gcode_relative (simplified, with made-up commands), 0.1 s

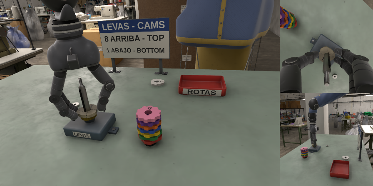R 887 -77 70, 0 0 -100, 75 -66 0, 47, tips 0 -36 176, 15 34 178, -15 35 178. Camera 1140 293 315, -70 -54 -46, -58 81 -8

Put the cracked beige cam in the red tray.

G91 G1 X0.0 Y0.0 Z0.0 A0.0 B0.0 C0.0 S41.4
M100 (thumb) 0.0 -1.1 0.0
M100 (index) 0.0 -2.1 0.0
